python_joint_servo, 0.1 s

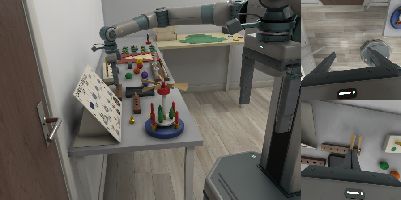R joints 84 49 -92 75 -90 86 -145, 676 -416 55, -6 1 -100, -14 -99 0, 2. L joints 107 80 -86 125 105 -105 47, 414 441 260, 0 0 -100, 0 -100 0, 128. Torso joints 583. Base. Camera 766 892 541, -18 -89 -42, -97 22 -4
right.servo_j([1.471, 0.852, -1.603, 1.317, -1.576, 1.495, -2.537])
right.gripper.move(0.002)
left.servo_j([1.872, 1.400, -1.496, 2.189, 1.834, -1.840, 0.827])
left.gripper.move(0.128)
torso.move(0.583)
base.move(0.000, 0.000, 0.000)

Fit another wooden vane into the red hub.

right.servo_j([1.508, 0.868, -1.591, 1.375, -1.568, 1.533, -2.444])
right.gripper.move(0.000)
